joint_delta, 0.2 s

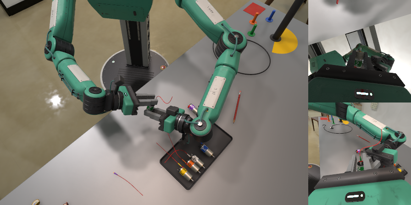R joints 70 -6 -54 53 114 -74 -86, 634 241 153, -37 86 -35, 82 48 30, 20. L joints 78 43 -85 61 -21 91 -127, 659 232 105, -34 -91 -25, 77 -42 47, 24. Torso joints 509. Camera 1028 307 814, -50 -8 -86, -15 99 0

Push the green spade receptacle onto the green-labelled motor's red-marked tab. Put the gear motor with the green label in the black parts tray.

R501504500505499500505500 L500502501501500502500476
